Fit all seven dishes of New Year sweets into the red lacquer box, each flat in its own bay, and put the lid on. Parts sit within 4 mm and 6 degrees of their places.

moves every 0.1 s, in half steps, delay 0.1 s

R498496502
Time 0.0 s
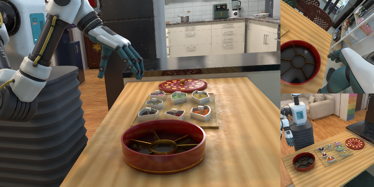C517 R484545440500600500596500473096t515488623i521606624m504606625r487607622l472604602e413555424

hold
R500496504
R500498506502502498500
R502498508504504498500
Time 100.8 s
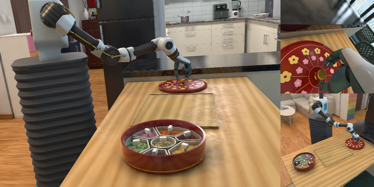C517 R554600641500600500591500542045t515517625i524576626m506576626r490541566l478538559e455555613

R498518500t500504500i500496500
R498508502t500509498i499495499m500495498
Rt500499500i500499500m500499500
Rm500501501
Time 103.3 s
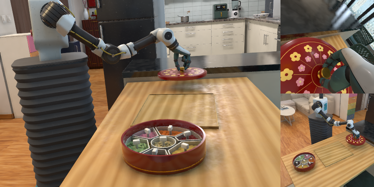C517 R554585641500600500591500542023t515526624i524564625m505563625r490542556l478541551e456554614

hold
R492492466500516500500
R487488428500534500500
R483488394500548500500
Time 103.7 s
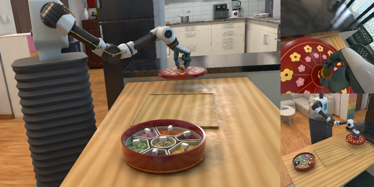C517 R554583639500600500592500539023t515526624i524564625m505563625r490542556l478542551e456554614

R483490382500554500500
R483494376500558500500
R483496374500558500500
R481496378498554500500
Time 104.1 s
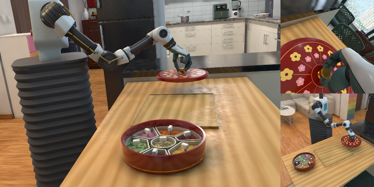C517 R551583616500600501600500503023t515526624i524564625m505563625r490542556l478542551e452562603

R479494376498552500500
R479494378498550500500
R479494376500548500500
R477494376500546500500
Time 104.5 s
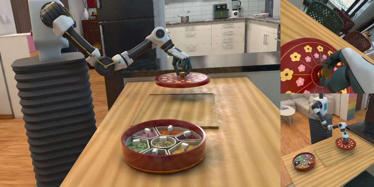C517 R547583590501600500594499466023t515526624i524564625m505563625r490542556l478542551e450566590

R477494376500546500500t501527491i498484495r499501500
R475496378498544500500
R473494378498540500500
R473492378498536500500
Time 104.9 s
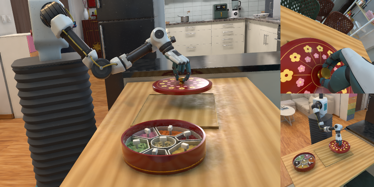C517 R543583565501600501578500438023t515526624i524564625m505563625r490543556l478542551e448565573

R471492378500536500500
R469494376500534500500
R467494378500532500500
R467494380498530500500
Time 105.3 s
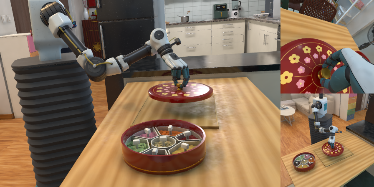C517 R537583539501600501560500420023t514526624i524563625m505563625r490543556l478542551e445561554

R465492380498528500500t504528490
R465494382498526500500
R463492380500524500500
R461494378500522500500
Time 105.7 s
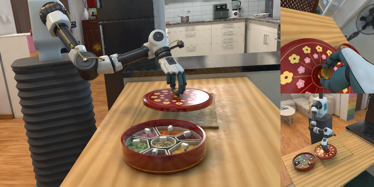C517 R531583515501600500543499410023t514526624i524563625m505563625r490543556l478542551e440553537

R461492380500520500500
R459492380498520498500
R459492382498518498500
R459494382498518500500i497484494m500487495
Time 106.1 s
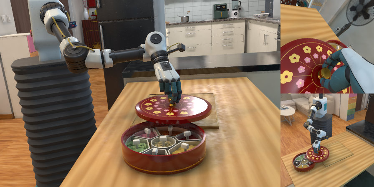C517 R524583490501600500529500404023t514526624i524563626m505563625r490543556l478542551e434541523

R459494380500516500500
R459498382500516500500
R459502388498514500500
R467508414498510500500
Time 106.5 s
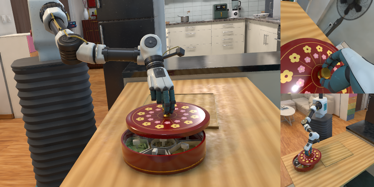C517 R516583465502600500518500402023t514526624i524563625m505563626r490543556l478542551e433532518

R476510442498506500500
R486504476
hold
R496494506
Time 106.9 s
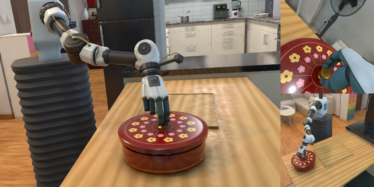C517 R511586451501600500512500401023t514526624i524563625m505563626r490543556l478542551e438533521

hold
hold
R498500506498500500500
R498506508
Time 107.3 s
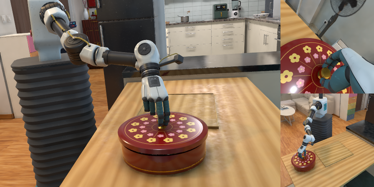C517 R511586451501600499513499401023t514526624i524563625m505563626r490543556l478542551e438534521

R496506508498500500500
R494504506
R494504504
R494506504
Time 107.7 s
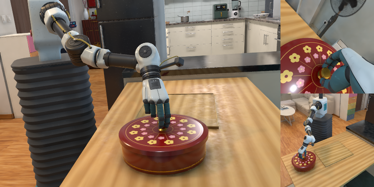C517 R512588451501600498513498401023t514526624i524563625m505563626r490543556l478542551e439535522

R496506504
R496504504
R496504506
R494500504
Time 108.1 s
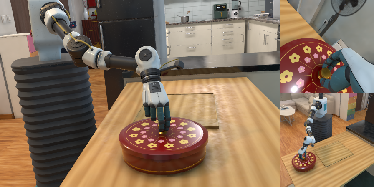C517 R512591451501600498513498401023t514526624i524563625m505563626r490543556l478542551e440536524

R494498504
Rt504528490i497483493
hold
hold
R496496504t502515496i498491497m500493497
